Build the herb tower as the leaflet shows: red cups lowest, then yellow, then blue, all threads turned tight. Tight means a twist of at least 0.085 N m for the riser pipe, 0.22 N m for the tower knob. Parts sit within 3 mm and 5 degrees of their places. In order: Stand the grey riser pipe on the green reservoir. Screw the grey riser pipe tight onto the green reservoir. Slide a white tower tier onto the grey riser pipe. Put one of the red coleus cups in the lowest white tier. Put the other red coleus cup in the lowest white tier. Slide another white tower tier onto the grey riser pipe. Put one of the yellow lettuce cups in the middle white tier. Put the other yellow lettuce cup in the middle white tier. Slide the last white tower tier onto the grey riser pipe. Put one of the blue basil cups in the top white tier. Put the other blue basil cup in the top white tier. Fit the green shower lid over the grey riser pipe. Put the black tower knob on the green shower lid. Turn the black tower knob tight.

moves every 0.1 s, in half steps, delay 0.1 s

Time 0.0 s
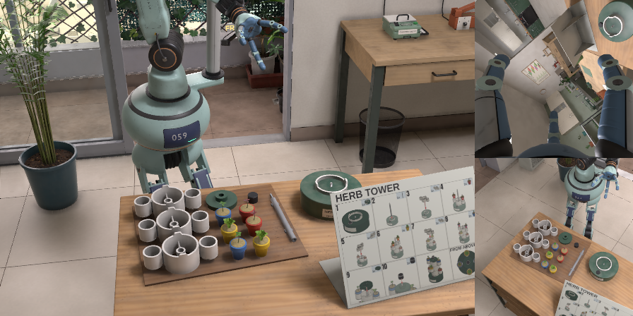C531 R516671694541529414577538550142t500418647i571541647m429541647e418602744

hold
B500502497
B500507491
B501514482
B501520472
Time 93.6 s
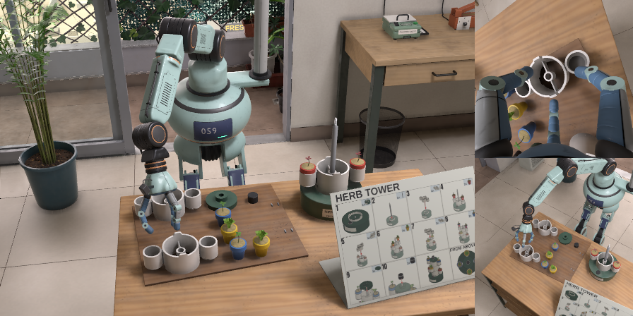C531 R439757577514586452434545561075t500455647i539523647m461523647e449659679

R475512484
R489504493497502502500
hold
R500500500
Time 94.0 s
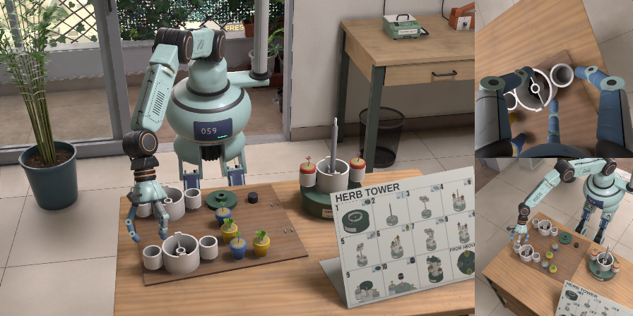C531 R434759574511586450435545561075t500455647i539523647m461523647e448662679

hold
hold
hold
hold
R496508489
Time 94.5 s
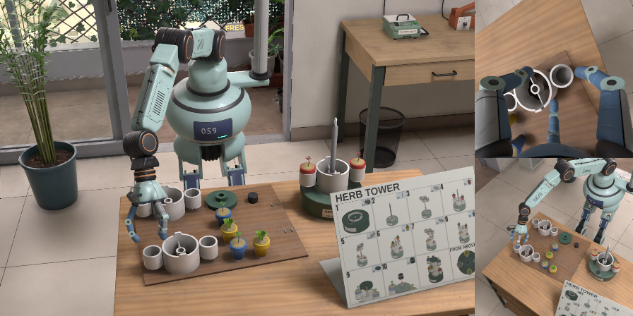C531 R434759574511586449435545561075t500455647i539523647m461523647e448662679

R491518480
R493536483
R496550493
R500552500500500500500
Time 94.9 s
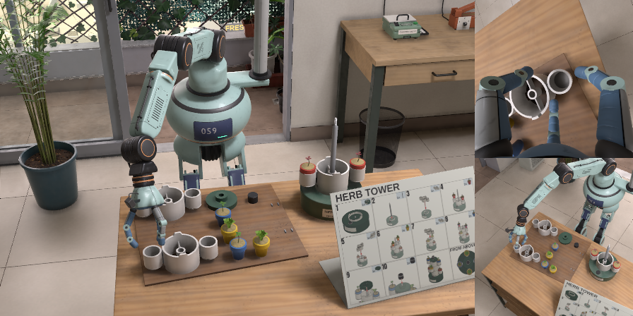C531 R433765571511586450435545561075t500455647i539523647m461523647e447671676

R500548500
R500540500
R500532500
R500516500
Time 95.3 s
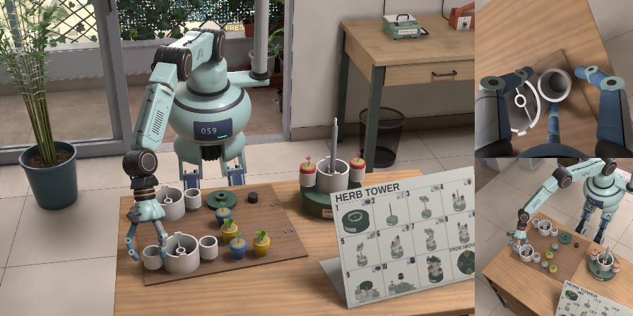C531 R433775571511586450435544561075t500455647i539523647m461523647e446677675

hold
R500500500
hold
Rt500505500i495497500m504497500
hold
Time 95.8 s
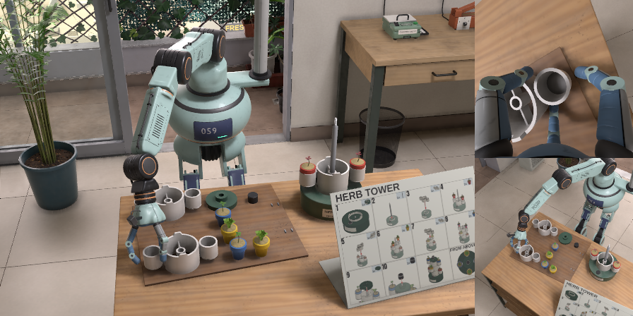C531 R433776571511586450435545561073t500456647i539522647m461522647e446678675

Rt500505500m504497500
Rt500506500i495497500m505498500
Rt500506500i495497500m505498500
Rt500506500i495497500m505497500
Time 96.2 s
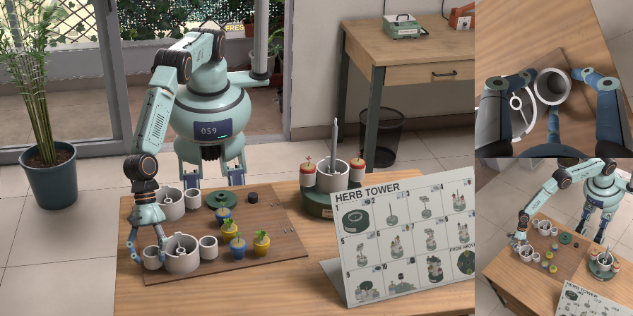C531 R433776571511586450435545561057t500464647i532519647m468519647e446678675

Rt500506500i495497500m505497500
Rt500506500i495497500m505497500
Rt500505498i493496498m506496498
Rt500514495i482489492m517490493
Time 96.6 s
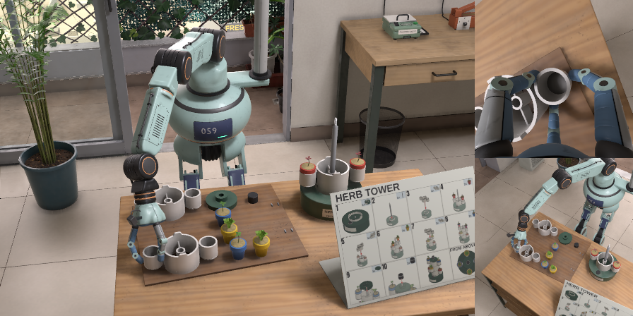C531 R433776571511586450435545561052t500467647i530517647m470517647e446678675

Rt500522491i472484486m527485487
Rt500523490i471483484m529485486
R500498500i471483485
R500482500t500520492m528487487
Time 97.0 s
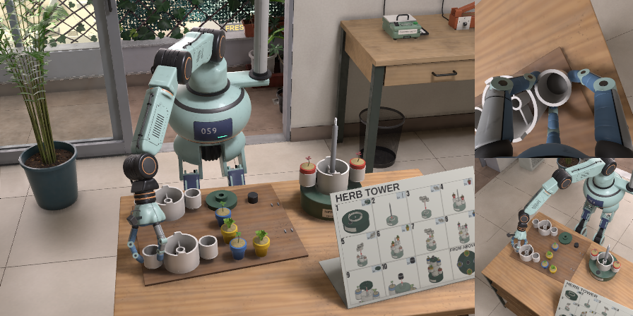C531 R433776571511586450435544561048t500470645i528517646m471515646e446678675

R501462497
R501438497
R501430502
R499438503
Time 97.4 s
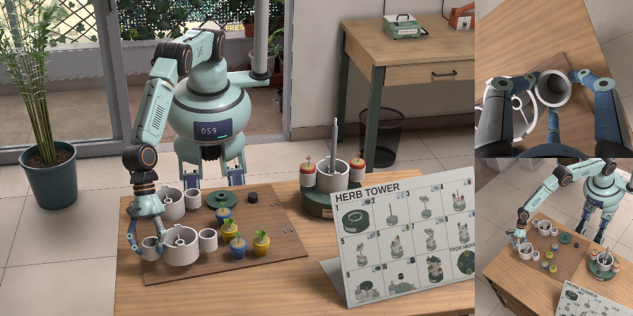C531 R433763571511586449435545561048t500470645i528517646m471516646e447669676

R498456501
R500476500i472482485m529487486
hold
hold
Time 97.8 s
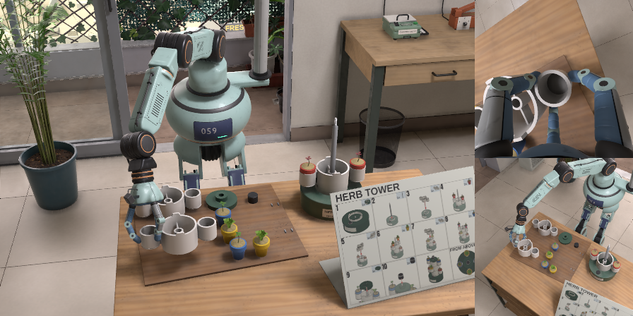C531 R433759571511586450435544561048t500470645i529517646m471516646e447665678

hold
R516490507502494499500
R534478515502486499500m529488486
R557466523500478500500
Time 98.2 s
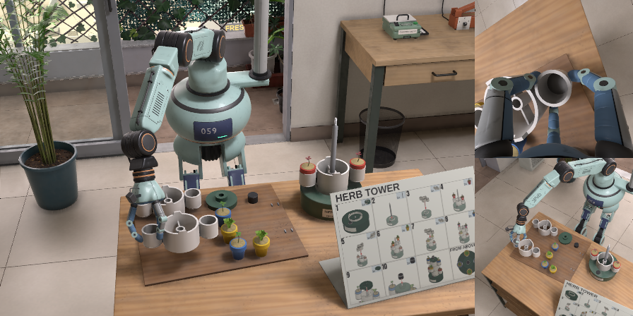C531 R437757573514586451432544558048t500470645i529517646m472516646e448663678

R573458530500472500500
R583450533502468499500
R584448535502466499500i471484486
R587448535503466501500
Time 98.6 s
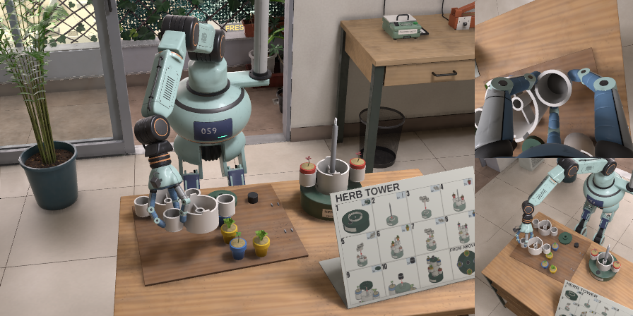C531 R454746579524586455420544541048t500470645i529516646m472517646e455651683

R585450536503466501500
R590448536502464499500
R587448535502466499500
R587448535503466501500
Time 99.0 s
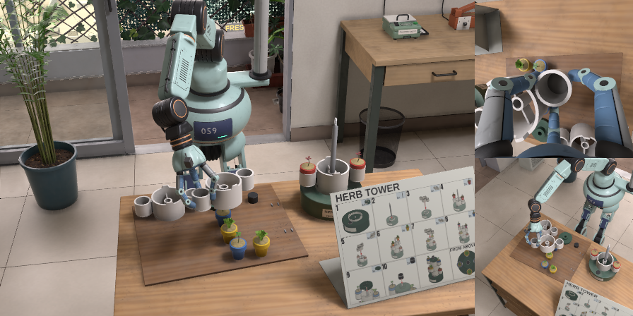C531 R473736587533587463412543520048t500470645i529517646m472517646e462641687

R587448535503466501500
R587448535503466498500i470485485
R586450534503466498500
R587448535503464501500
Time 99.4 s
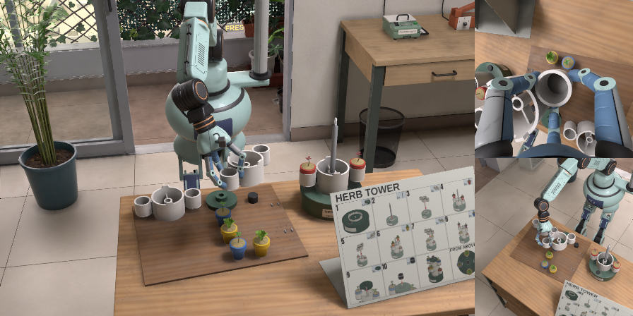C531 R493725595541587474409542498048t500471645i529517646m472517646e468636692

R589448534503466501500
R586448534502466499500m529488487
R587448535502466499500
R586448534502466499500
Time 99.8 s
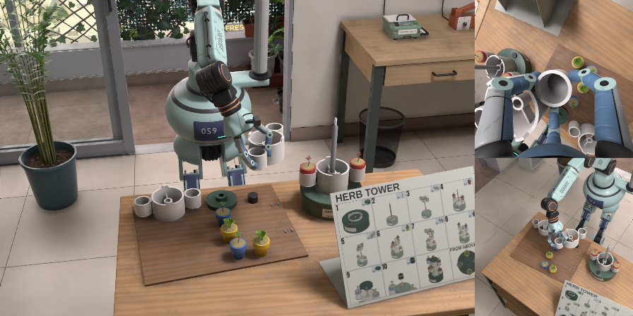C531 R514712604546588487413541472048t500471645i529517646m472517646e475632695

R589450534503466501500
R589450534503466501500
R586450534502466499500t500518493m530488486
R583450533502468499500
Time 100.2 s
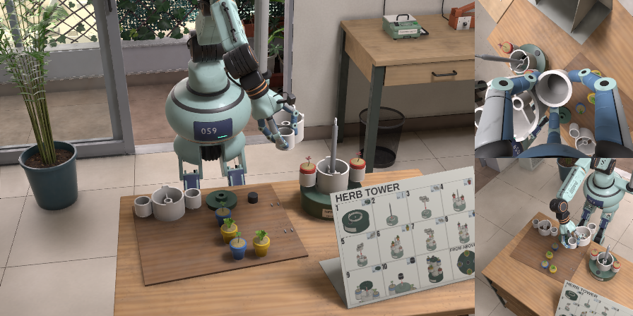C531 R531702610547588498422541453048t500471645i529518646m472517646e483633695

R577456530503470501500
R557466523503478501500
R538478515502486499500
R518488508502492499500
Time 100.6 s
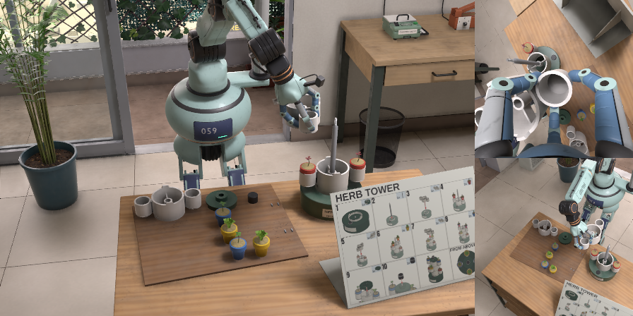C531 R545694616546589507431541441048t500471645i529518646m473517646e489636694

R506496503
hold
R500500500
hold
R500498500
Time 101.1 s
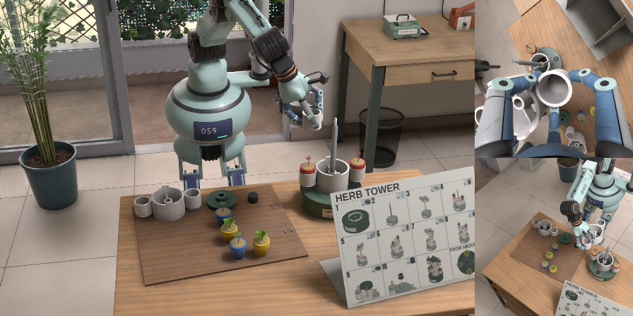C531 R545694616546588508431541440048t500471645i529518646m473517646e490637694

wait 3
R518500508
R540502514501500502500t500517494m529489486
R568502521503502505500
R585504527503502505500
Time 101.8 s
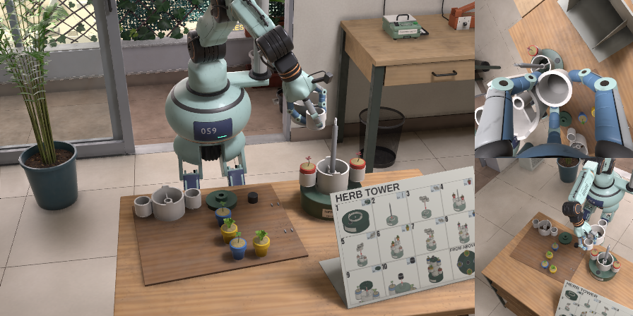C531 R553695618544589508430540441048t500471646i530518646m473517646e494638694

R588508528503502505500i469485485
R572516525
R544530516503500501500
R517542506
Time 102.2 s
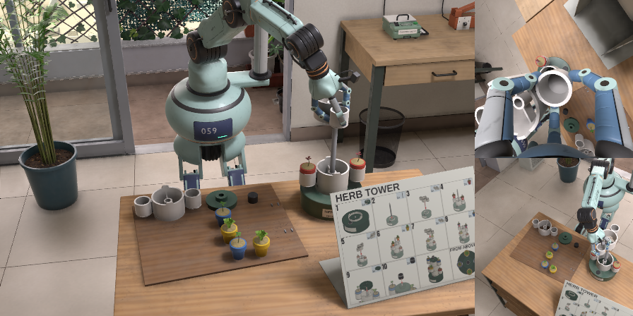C531 R568698623542590509429539442048t500471646i529518646m473517646e502642695

R504550500
R500554500
R498560501
R500566500
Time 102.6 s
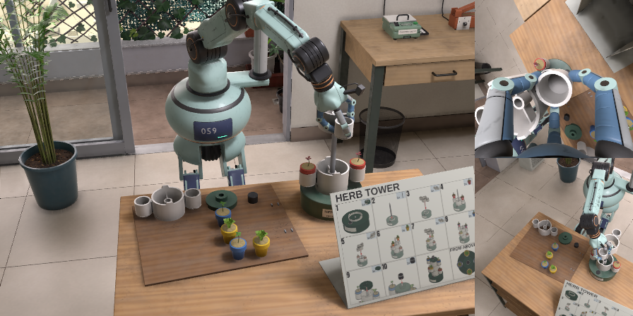C531 R569709623542590510429540442048t500471646i529518646m473517646e502643694

R500576500
R499584498
R499586498
R499582498
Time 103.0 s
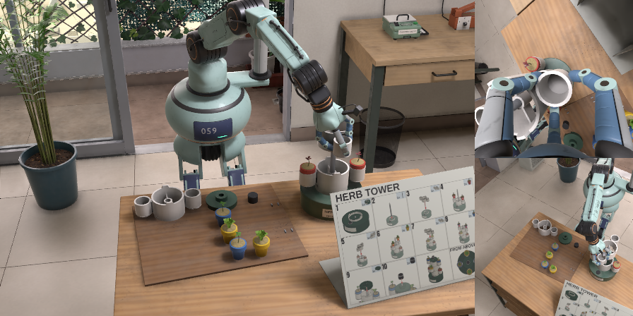C531 R569729624542590510429540442048t500471646i529518646m473517646e503648691

R499566498
R499550498t501516494i469485485
R499534498
R499526498
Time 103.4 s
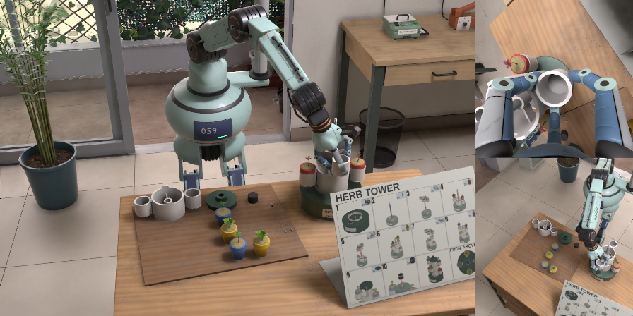C531 R569740624542590510429540442048t500471646i529518646m473517646e504652689

R500514500
R502506499
hold
hold
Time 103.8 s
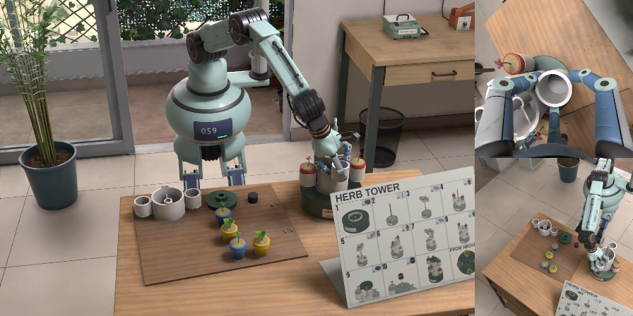C531 R569742624542590510429540442048t500471646i529518646m473517646e505653689

R499500498
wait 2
Rt501512496i476489490m522491491
Rt500504499i491496498m508497498
Rt500499500i501500500m499501500
Rt500497500i503502500m498502500
Rt500496500i504502500m496503500
Rt500486500i510506500m490506500
